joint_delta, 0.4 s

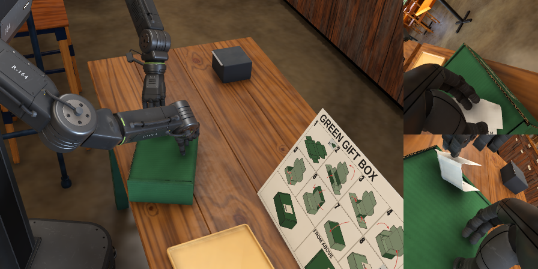R joints 50 17 -79 61 89 -45 -64, 507 4 872, 7 0 -100, -1 100 0, 26, tips 12 20 104, 20 58 105, 5 58 105, -8 34 56, -18 33 50. L joints 58 46 -98 101 84 -34 -45, 406 98 911, 6 2 -100, 1 100 2, 24, tips 13 -21 104, 20 -58 106, 5 -58 105, -8 -34 55, -18 -33 50. Torso joints 891. Base. Camera 604 -988 1759, -4 76 -64, 100 7 3

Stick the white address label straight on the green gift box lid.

R497498501493502501493502t500500501i500502501m500501500l500500500 L468442534364600506371499t500500500i500500500m500500499r500501499l500500500 B500500500
